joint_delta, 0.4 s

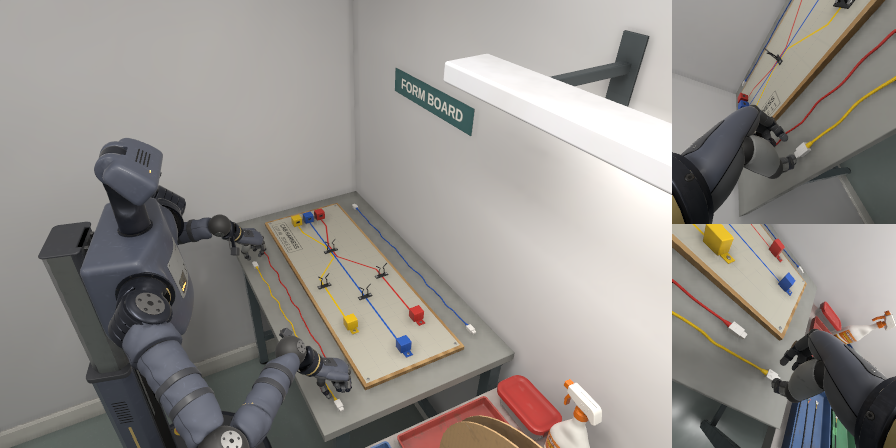R joints 55 59 -82 122 -153 65 -122, 477 -214 37, 3 -14 -99, 97 25 0, 13, tips 15 27 124, 15 66 125, 6 43 75, -10 40 66, -21 39 60. L joints -42 32 23 141 11 -74 22, 293 420 37, -7 27 -96, -97 -25 0, 13, tips 15 -27 124, 15 -66 126, 6 -43 75, -10 -40 66, -22 -39 60. Torso joints 732. Base. Camera 369 -1049 1148, 13 81 -57, 98 -18 -4

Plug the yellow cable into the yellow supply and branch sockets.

R477497487468475447484499t500500500i499501501m500500500l501500499 L513469451472438519517499t500500500i500499500m500500500r500500500l500500500 B500500500
